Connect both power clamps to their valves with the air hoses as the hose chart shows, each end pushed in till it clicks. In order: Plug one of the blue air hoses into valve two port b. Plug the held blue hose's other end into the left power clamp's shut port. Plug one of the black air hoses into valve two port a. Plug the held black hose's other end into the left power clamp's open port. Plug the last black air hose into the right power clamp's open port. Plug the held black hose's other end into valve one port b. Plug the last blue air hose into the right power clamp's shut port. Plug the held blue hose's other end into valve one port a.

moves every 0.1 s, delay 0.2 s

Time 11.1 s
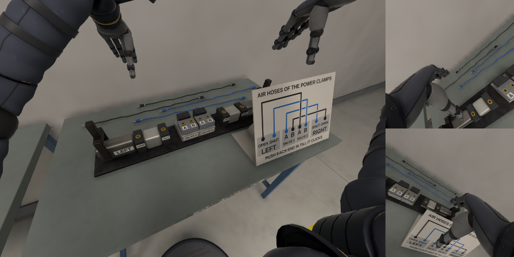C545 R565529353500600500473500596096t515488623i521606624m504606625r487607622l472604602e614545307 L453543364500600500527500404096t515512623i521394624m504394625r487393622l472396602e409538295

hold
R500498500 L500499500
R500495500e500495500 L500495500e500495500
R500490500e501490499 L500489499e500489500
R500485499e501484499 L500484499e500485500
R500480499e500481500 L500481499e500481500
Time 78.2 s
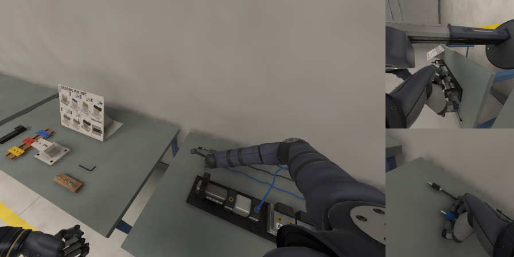C545 R523686367487599506541500591019t517523606i517571607m507544572r490541563l478540558e581593318 L417637269548569554425501566016t517475606i517431608m506456574r490460566l478461559e364553203

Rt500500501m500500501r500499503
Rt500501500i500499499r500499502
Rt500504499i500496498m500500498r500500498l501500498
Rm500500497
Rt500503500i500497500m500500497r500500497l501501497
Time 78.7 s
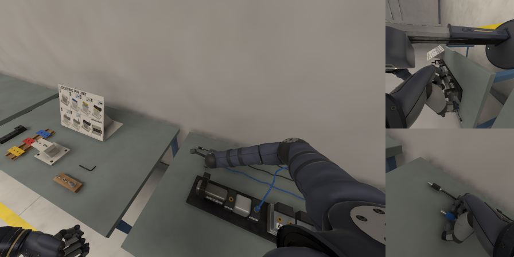C545 R523686367487599506541500591018t517523606i517569607m507544574r490540566l478539559e581593318 L417637269548569554425501566016t517475606i517431608m506456574r490460566l478461559e364553203

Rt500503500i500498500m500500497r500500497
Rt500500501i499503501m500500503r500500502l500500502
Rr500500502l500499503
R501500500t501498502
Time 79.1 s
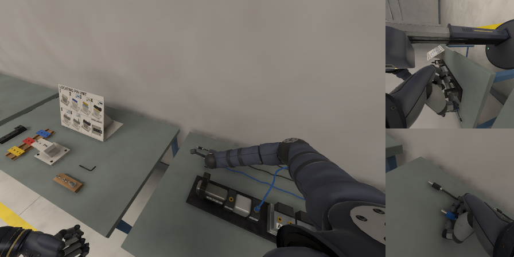C545 R523686367487599506541500591013t517527605i518566607m507544570r490540562l479540556e581593318 L417637269548569554425501566016t517475606i517431608m506456574r490460566l478461559e364553203

R502493501t501498502i500501501r500500502
R504485501l500500501
R512480502t500499500
R521479503
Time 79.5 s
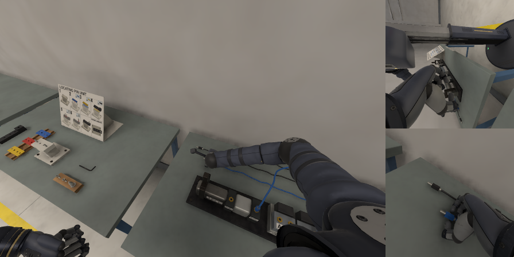C545 R524683367487599506541500591016t518525607i517569608m507544574r490540565l479539559e583591318 L417637269548569554425501566016t517475606i517431608m506456574r490460566l478461559e364553202

R536484504500499500500e530480494
R549490505500498500500e535478490
R557494506500498500500t500501500
R560496506
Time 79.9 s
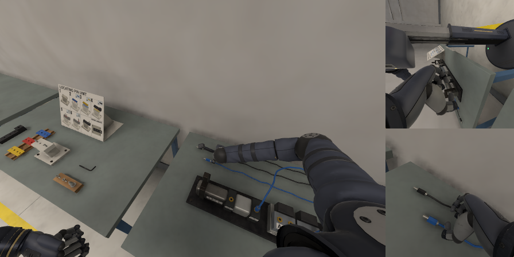C545 R539676369487599506540500592016t518525607i517569608m507544574r490540566l478539560e596583315 L417637269548569554425501566016t517475606i517431608m506456574r490460566l478461559e364553203

R561497506500498500500
R561497506e528481481
R559497506500498500500
R554497506
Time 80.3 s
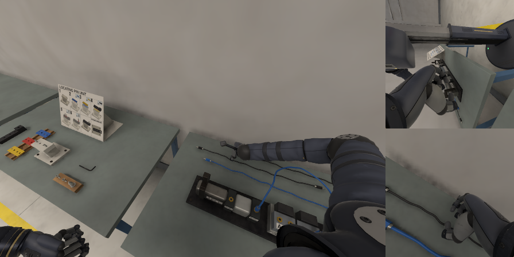C545 R565675371487599506537500593016t518525607i517569608m507544574r490540566l478539560e610576306 L417637269548569554425501566016t517475606i517431608m506456574r490460566l478461559e364553203

R544498504499499500500
R532498504
R517499502
hold
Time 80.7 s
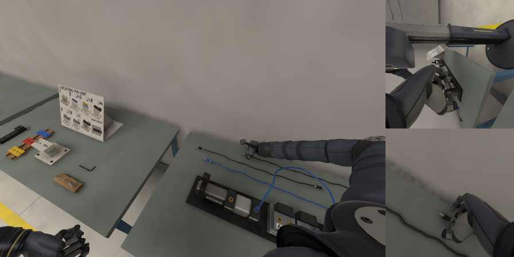C545 R584674374487599505536500593016t518525607i517569608m507544574r490540566l478539560e616571300 L417637269548569554425501566016t517475606i517431608m506456574r490460566l478461559e364553203

R500500500
hold
R500501501
R499507502501501500500
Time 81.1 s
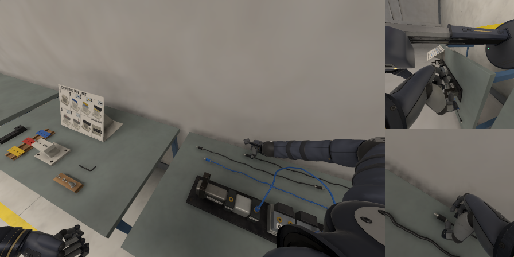C545 R586674374487599505536500593016t518525607i517569608m507544574r490540566l478539560e617571300 L417637269548569554425501566016t517475606i517431608m506456574r490460566l478461559e364553202

R497514504501502500500
R497520504500503500500
R498521504500503500500
R499519502e489512508
